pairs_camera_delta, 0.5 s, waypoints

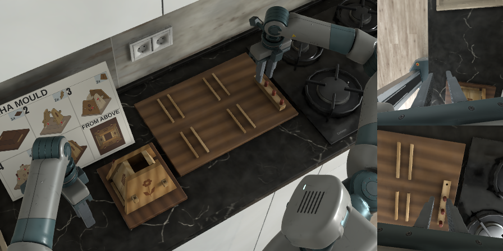R 255 -168 1703, -2 54 84, 86 -42 29, 31. L -267 237 1300, 14 68 72, -64 -49 59, 33. Base. Camera 1430, 1 -54 -84

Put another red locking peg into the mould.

R: position x=+16 y=-6 z=+6 rotation rx=+0.2 ry=+0.1 rz=-0.5 | L: position x=-1 y=+0 z=+0 rotation rx=-0.3 ry=+0.3 rz=-0.2 | base forward=+0 left=+0 turn_left=+0.1
